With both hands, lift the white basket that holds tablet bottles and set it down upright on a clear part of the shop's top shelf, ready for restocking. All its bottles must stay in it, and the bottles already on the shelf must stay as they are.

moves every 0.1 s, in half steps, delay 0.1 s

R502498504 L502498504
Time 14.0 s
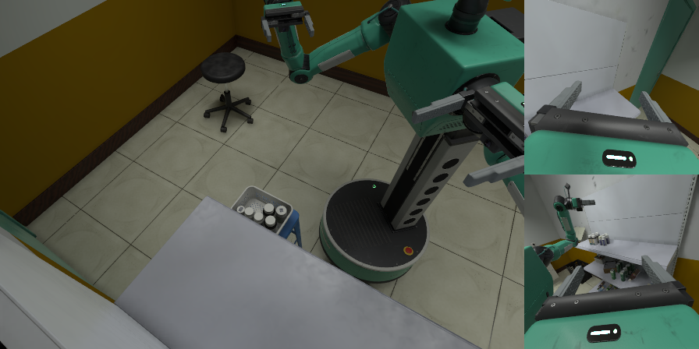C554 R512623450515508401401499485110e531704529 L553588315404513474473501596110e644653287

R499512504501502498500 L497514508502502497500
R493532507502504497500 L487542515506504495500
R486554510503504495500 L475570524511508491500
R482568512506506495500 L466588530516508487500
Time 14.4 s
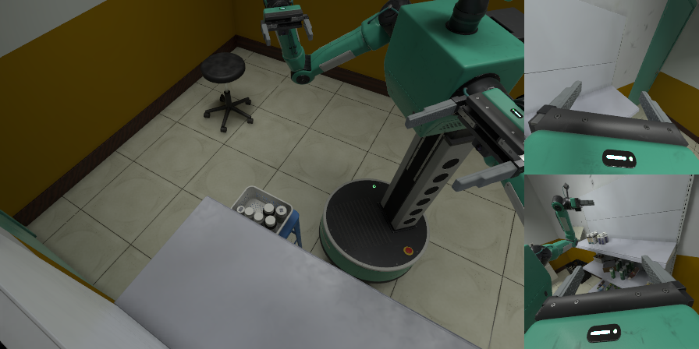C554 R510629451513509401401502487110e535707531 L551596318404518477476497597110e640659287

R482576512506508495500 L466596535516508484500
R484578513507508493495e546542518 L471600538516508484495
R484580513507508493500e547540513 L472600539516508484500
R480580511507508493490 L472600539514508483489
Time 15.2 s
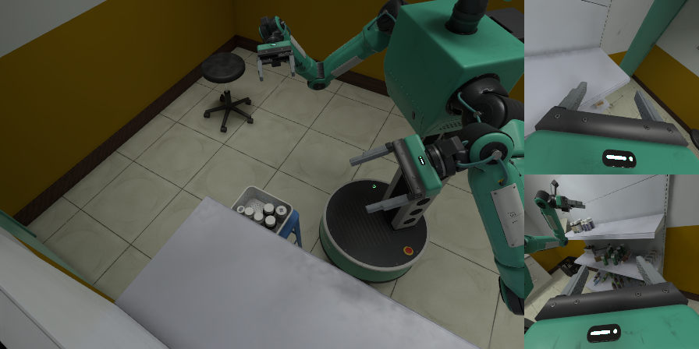C554 R502664455503519402401513499091e555722539 L537639333410543494483480597091e633682294

R479582512507508493500 L479598547513504482500e494534515
R479582512507510493490 L481598548510502483490e491534516
R479582512507510493500 L481598548510500483500e487534518
R479584512507508493490 L483598549510500483490e485540521
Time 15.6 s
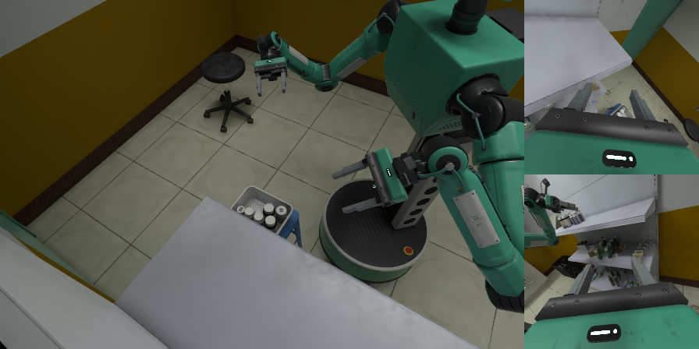C554 R497682457498524403402518506072e563727542 L533660343416555499482474595072e632690297

R479584512507508493500 L484596550510500483500e480542525
R479584512507508493491 L486596551510498483490e476544527
R481582513507508493500 L486596551510496483500e475546532
R481584513507510493491 L487596552510496483492e475550536
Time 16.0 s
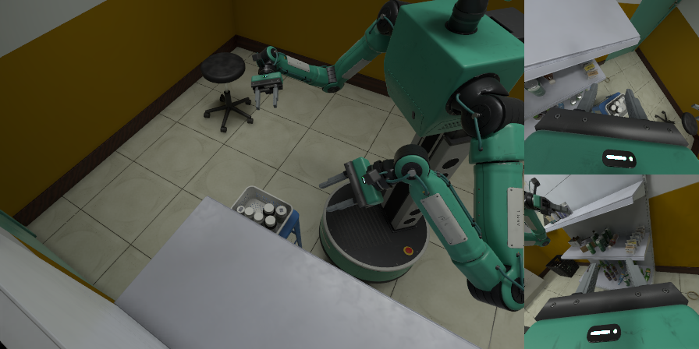C554 R492700459494529404403523512053e570730543 L529681353424565502477470593052e628699303

R479584512507510493500 L489594554509496484500e476552542
R479584512507508493494 L489594554507494483493e476554544
R479584512507508493500 L489594554507494483500e478552548
R479584512507510493495 L490594556509492484496e481552551
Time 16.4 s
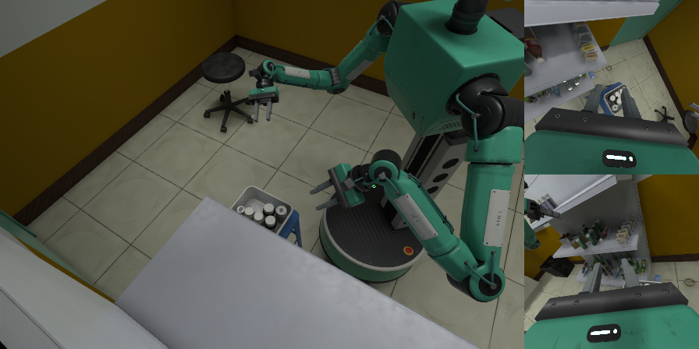C554 R488718462490534406406527520038e575732543 L526702365433574503469468590037e623710312

R481582513507510493500 L491594555509490484500e485552553
R481582513509508491500 L492594553506490485500e485550556
R479582512509508491500 L492594556506490485500e487548557
R479582512507510493500 L492592556508488486500e488546558
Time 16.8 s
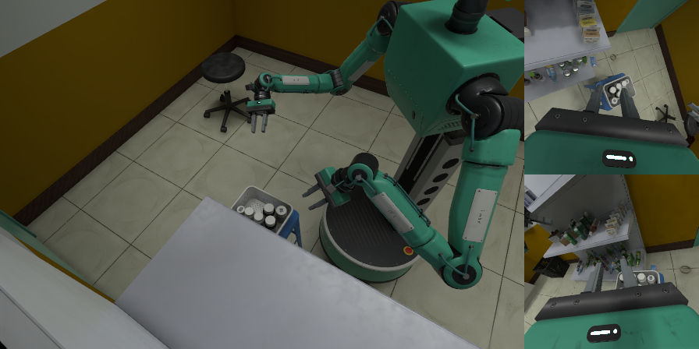C554 R483736464487540409409531527033e577733541 L524722376441581503459467585033e621721324

R480582511509510494500 L494592554508486486500e492542560
R480582511509508494500 L494592554508486486500e493540561
R479582512507508493500 L492592556506486487500e492538563
R481584513507508493500 L494592557506484487500e494536564
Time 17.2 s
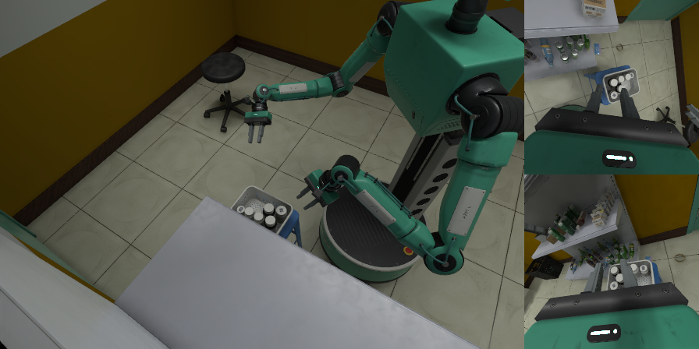C554 R479754467484545412412534534033e578734539 L522742388450586502447468579033e619730337

R479582512507510493500 L495592555506482487500e493532566
R479580512507510493500 L494590554506482487500e494530567
R482580512507508493500 L494592554506482487500e493528569
R482580512509508494500 L494592554505480489500e493524569
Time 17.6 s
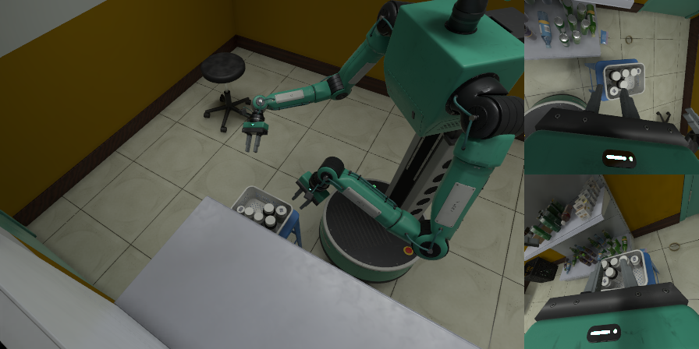C554 R474772469481551416416537541033e575734535 L520762400458591500434470569033e618736351

R480580511509508494500 L494590554507480490500e493522569
R479580512507510493500 L494590554507478490500
R482574512507508493500 L494582550506480492500
R486564510506508495500 L496572544505482493500
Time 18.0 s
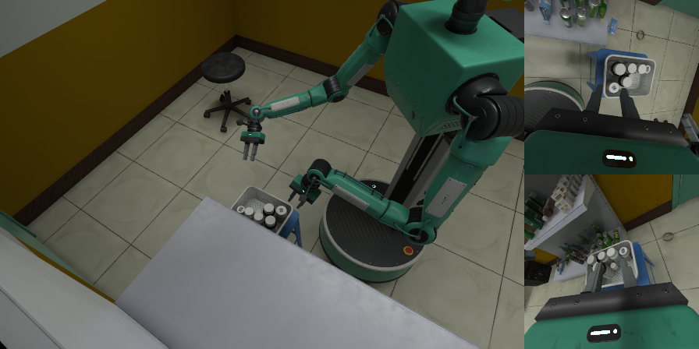C554 R470789472479556420421539547033e570734531 L518781411465594498423473557033e617740365

R492542504505506496500 L498548528503488495500
R499516502 L501520513
L502500501502498501500
hold
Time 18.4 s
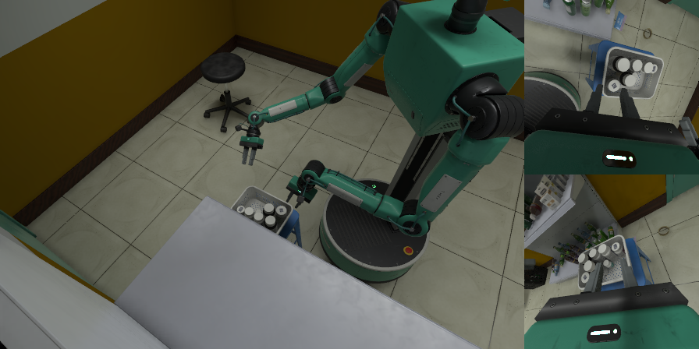C554 R469795472478558421423539550033e569733529 L518788415468595497419474552033e616741369

hold
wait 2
L501498498
R503494500
hold
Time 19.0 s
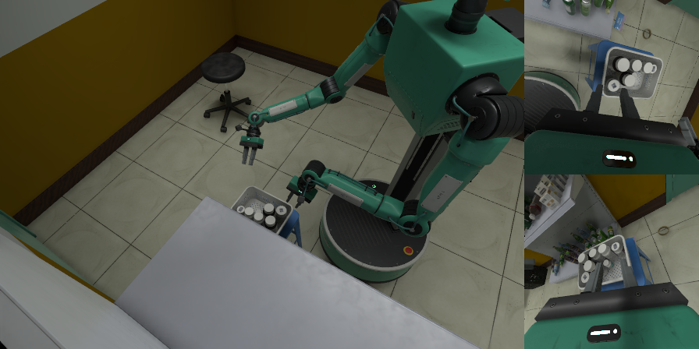C554 R469794472478558421423539550033e569733529 L518787415467595497419473552033e616741369

hold
R501498498
R501502498 L501502498
R501514498e496514492 L501514498e499516504
R501530498e497532493 L503530500e499534504
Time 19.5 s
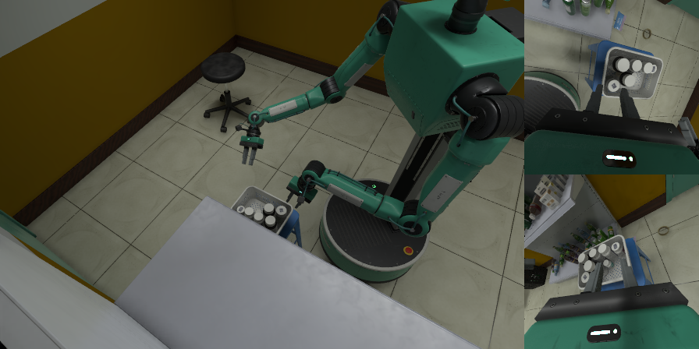C554 R469796472478558421423539550033e569734529 L518789414467594497419473552033e616742370

R503544500e496544495 L503544500e498544503
R502552501e492542494 L501552498e497544500
R500548500e493540495 L501548498e497542500
R501542498e495540497 L503542500e497542500
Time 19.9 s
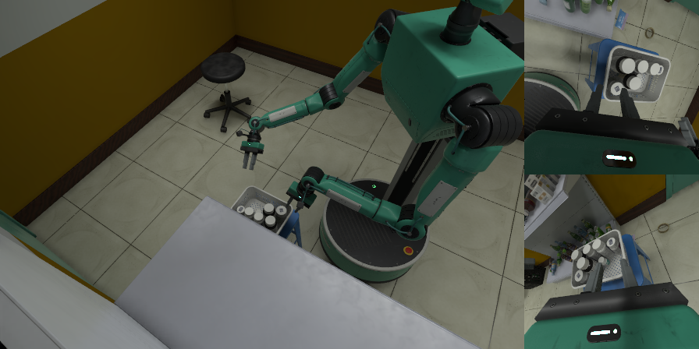C554 R469806473478558421423539550033e568743528 L518799414467595497419474552033e617751370

R501536498e497540498 L502538501e496542502
R503536500e498540499 L502538501e496542502
R503538500e496540499 L501540498e497542500
R503540500e496540499 L501540498e496540499
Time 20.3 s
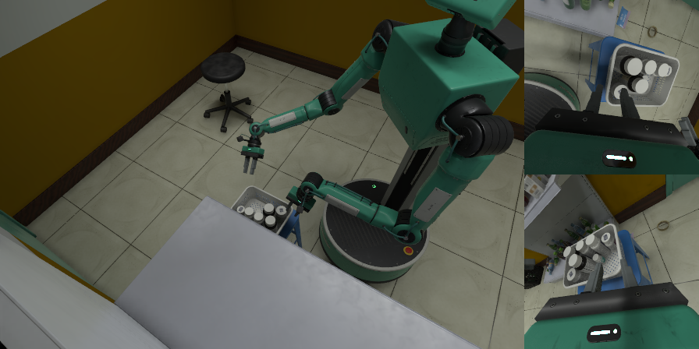C554 R469815472478558421423539550033e568752528 L518808415467594497419473552033e616760370

R501538498e497540498 L501538498e496540499
R500528500e499540502 L501528498e494540501
R500514500e500530503 L503514500e497530500
hold
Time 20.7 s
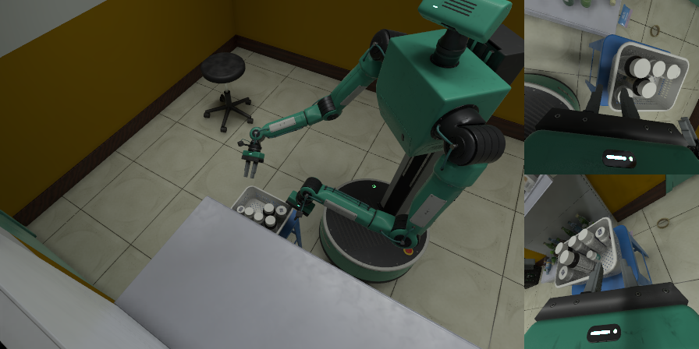C554 R469821472478558421423539550033e569760529 L518814414467595497419474552033e616768370

R503498500
R503498500
hold
L500502500
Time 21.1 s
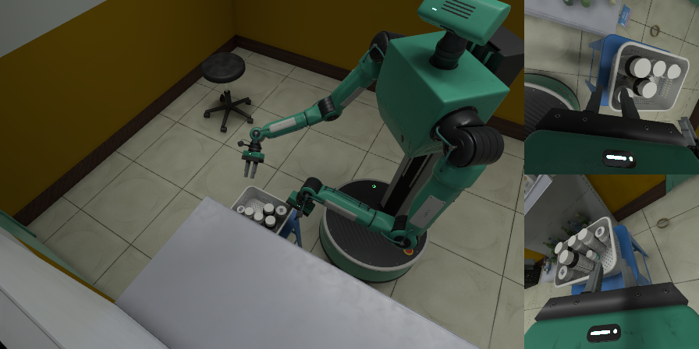C554 R469821472478558421423539550033e569760529 L518814414467594497419473552033e616768370

R501502498 L492516501
R500506497 L480536503
R496516485 L475554504
R491526471 L472564505
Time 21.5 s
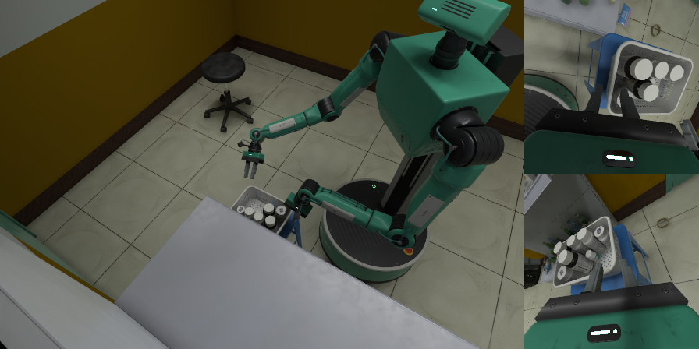C554 R468823471478558421423539550033e567760527 L515821415468595497419474552033e613768371

R488536455 L476562503
R485542448 L482554502
R485538448 L487542501
R488532458 L492532501
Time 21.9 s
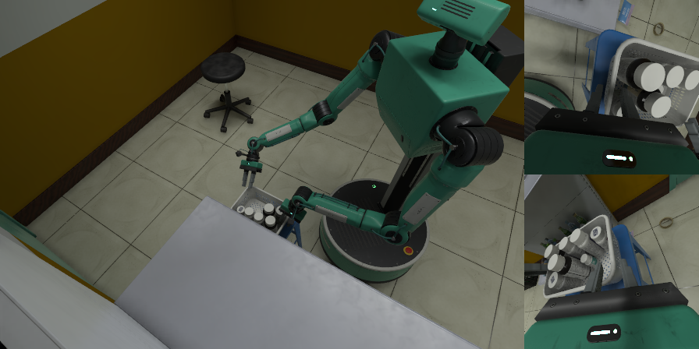C554 R465832461479557421423539550033e559758517 L510833416468595497419474552033e609767375

R493524468502502501500 L494524501
R495518477 L497518500
R498510486 L498510499
hold
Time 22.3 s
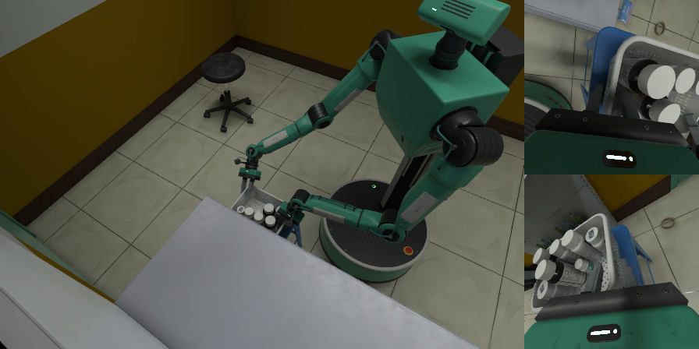C554 R464836456478558421423539550033e554755511 L509838416467594497419473552033e608767376

hold
R501498498500500500467 L503498500500502500467
R501498498
L500498500
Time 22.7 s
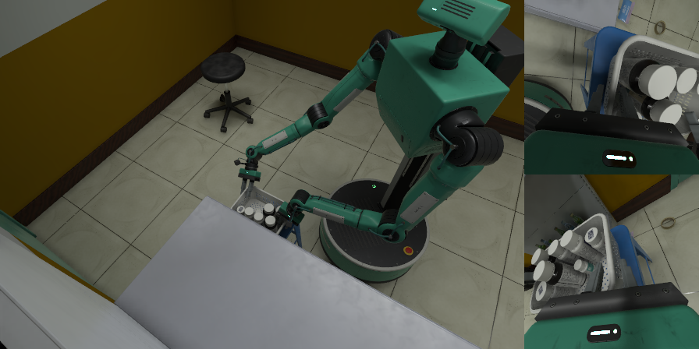C554 R464836456478558422423539550012e554755511 L509838416468595497419474553011e608767375

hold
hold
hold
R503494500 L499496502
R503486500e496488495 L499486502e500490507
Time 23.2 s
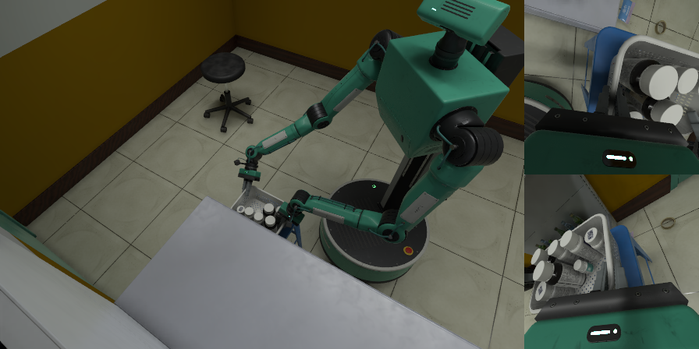C554 R464836456478558422423539550011e554755511 L509838416468595498419474553011e608767375

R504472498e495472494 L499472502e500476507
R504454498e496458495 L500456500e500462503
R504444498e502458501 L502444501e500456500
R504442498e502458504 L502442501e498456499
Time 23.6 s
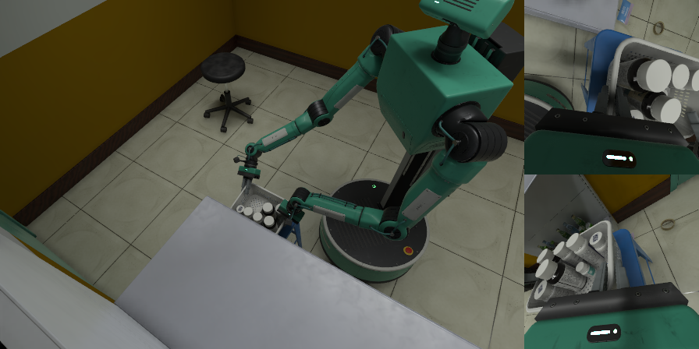C554 R464828456478558422423539551018e555749511 L509830416468595498419474553016e608760376

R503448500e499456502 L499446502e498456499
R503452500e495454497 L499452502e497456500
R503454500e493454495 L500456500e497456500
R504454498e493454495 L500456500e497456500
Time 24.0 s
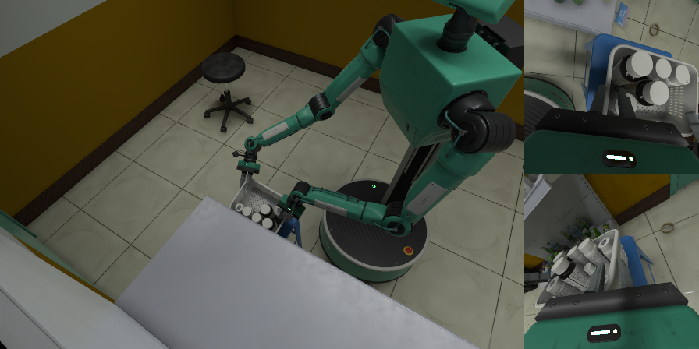C554 R464819456478558422423539551026e556740512 L509820416467594498419473553024e608751376

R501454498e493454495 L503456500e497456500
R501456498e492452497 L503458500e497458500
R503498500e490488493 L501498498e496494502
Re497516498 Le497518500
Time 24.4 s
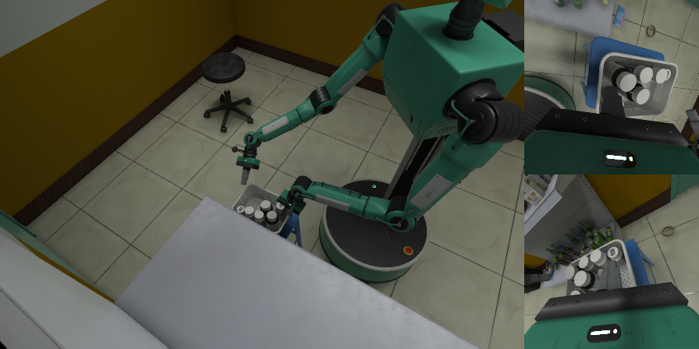C554 R464812456477558421423538550000e555732511 L509814416467594498419473553000e608744376

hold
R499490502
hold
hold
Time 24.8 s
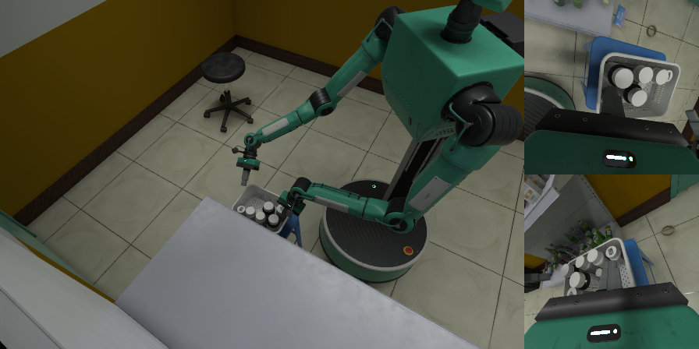C554 R464814456478558421423539550000e556735512 L509815416467594498419473553000e608746376

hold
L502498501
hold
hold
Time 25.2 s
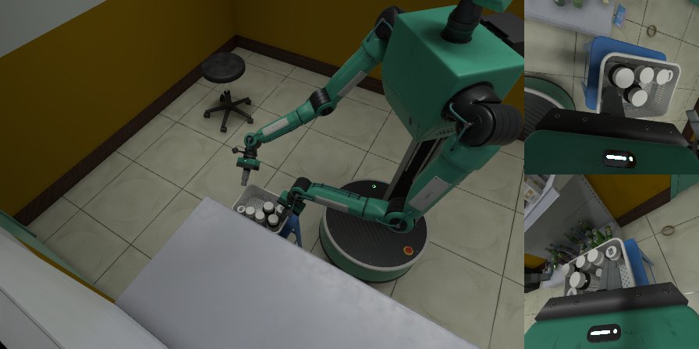C554 R464814456478558421423539550000e556735512 L509815416467595498419473553000e608746376

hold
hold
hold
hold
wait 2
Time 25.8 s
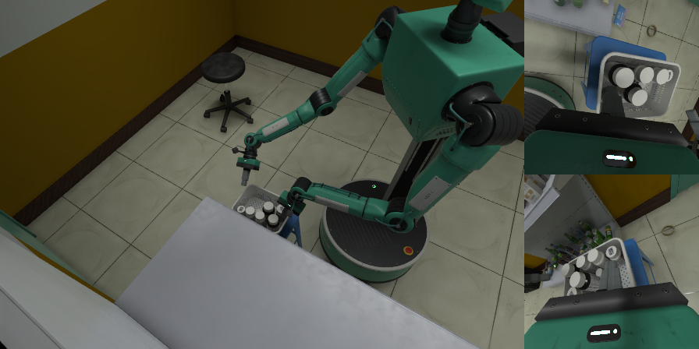C554 R464814456478558421423539550000e556735512 L509815416467595498419473553000e608746376

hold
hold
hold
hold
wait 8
